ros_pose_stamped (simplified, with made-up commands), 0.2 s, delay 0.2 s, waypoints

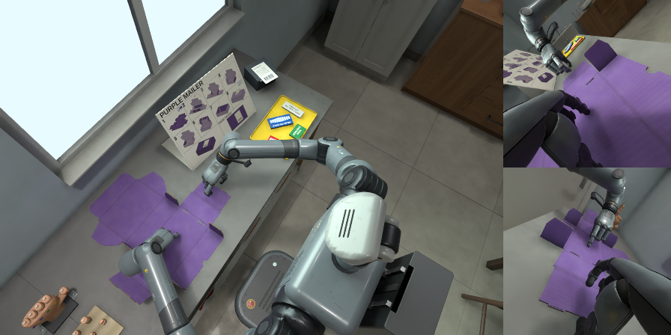R 522 -126 23, -5 14 -99, 22 97 13, 32, tips 17 13 110, 27 79 111, 6 44 75, -13 40 67. L 534 161 17, 11 -3 -99, -1 100 -4, 64, tips 17 11 122, 28 -97 125, 6 -44 75, -13 -40 67. Camera 189 248 1232, 19 -40 -90, -83 -55 6
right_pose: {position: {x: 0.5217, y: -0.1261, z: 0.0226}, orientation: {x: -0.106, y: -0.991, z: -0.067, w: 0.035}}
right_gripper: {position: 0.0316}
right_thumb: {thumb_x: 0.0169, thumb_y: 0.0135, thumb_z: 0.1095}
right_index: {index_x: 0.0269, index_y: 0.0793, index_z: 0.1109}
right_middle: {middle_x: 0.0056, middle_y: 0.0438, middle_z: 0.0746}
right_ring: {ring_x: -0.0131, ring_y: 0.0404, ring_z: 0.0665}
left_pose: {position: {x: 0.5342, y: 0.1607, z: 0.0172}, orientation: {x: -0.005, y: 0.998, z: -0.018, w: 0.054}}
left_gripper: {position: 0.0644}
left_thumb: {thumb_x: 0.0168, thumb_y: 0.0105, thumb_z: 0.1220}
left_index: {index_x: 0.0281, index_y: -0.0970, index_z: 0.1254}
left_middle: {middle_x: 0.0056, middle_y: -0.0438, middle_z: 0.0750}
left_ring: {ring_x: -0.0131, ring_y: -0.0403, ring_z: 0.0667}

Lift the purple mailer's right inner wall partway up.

right_pose: {position: {x: 0.5245, y: -0.1255, z: 0.0105}, orientation: {x: -0.107, y: -0.991, z: -0.065, w: 0.039}}
right_gripper: {position: 0.0311}
right_thumb: {thumb_x: 0.0168, thumb_y: 0.0134, thumb_z: 0.1096}
right_index: {index_x: 0.0272, index_y: 0.0794, index_z: 0.1110}
right_middle: {middle_x: 0.0056, middle_y: 0.0439, middle_z: 0.0738}
right_ring: {ring_x: -0.0132, ring_y: 0.0404, ring_z: 0.0666}
left_pose: {position: {x: 0.5332, y: 0.1625, z: -0.0010}, orientation: {x: -0.005, y: 0.999, z: -0.013, w: 0.051}}
left_gripper: {position: 0.0500}
left_thumb: {thumb_x: 0.0175, thumb_y: 0.0063, thumb_z: 0.1230}
left_index: {index_x: 0.0271, index_y: -0.0888, index_z: 0.1274}
left_middle: {middle_x: 0.0056, middle_y: -0.0438, middle_z: 0.0751}
left_ring: {ring_x: -0.0132, ring_y: -0.0403, ring_z: 0.0671}
